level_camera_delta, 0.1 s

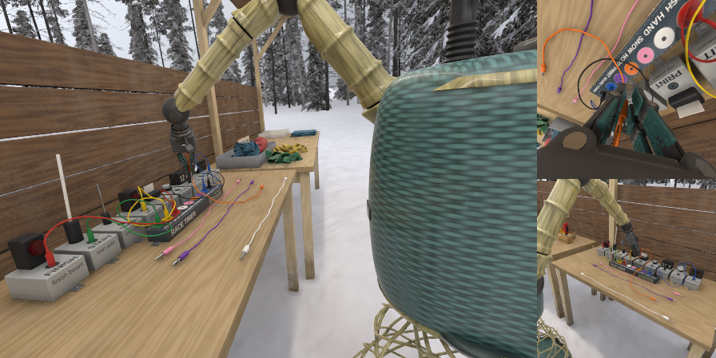R -321 191 984, -10 90 43, -97 1 -23, 12. Base. Camera 368, -2 26 97, 100 9 0

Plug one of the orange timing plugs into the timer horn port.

R500539500503499501488 B500500500
